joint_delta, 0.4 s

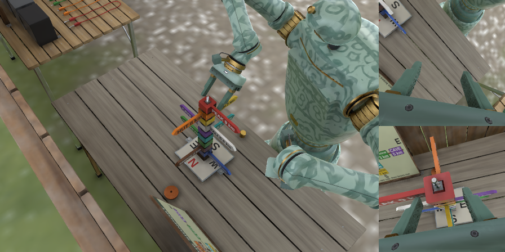R joints 145 24 -108 115 -117 72 57, 539 -20 1054, 61 22 -76, 34 -94 0, 68. L joints 138 58 -103 88 -104 144 -142, 461 318 1078, -30 -30 -91, -82 57 8, 68. Torso joints 205. Base. Camera 843 612 1871, -19 -55 -81, -94 34 -1

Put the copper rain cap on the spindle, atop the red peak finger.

R539513506518537508491500 L437553550530568435553508 B500500500
